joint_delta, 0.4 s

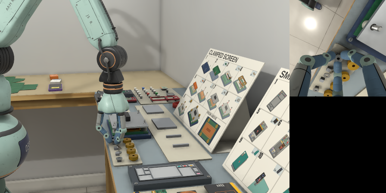R joints 22 23 124 7 26 -27, 351 -152 24, 0 0 -100, 100 -2 0, 13, tips 0 -14 146, 13 7 147, -12 7 146. Torso joints 273. Base. Camera 250 -1191 410, 18 95 -24, 98 -19 -1

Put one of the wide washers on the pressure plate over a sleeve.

R439483432471581589488t500505498i492496496m507497497 B500500500
